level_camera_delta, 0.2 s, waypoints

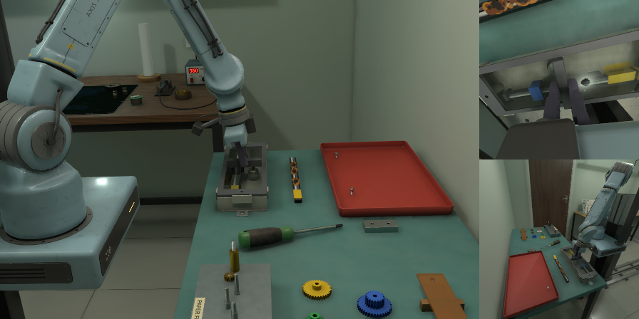R -11 441 1107, 18 98 -2, -5 -1 -100, 13. Base. Camera 498, -2 37 93, 100 5 0

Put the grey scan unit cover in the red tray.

R505475500500500500487 B500500500
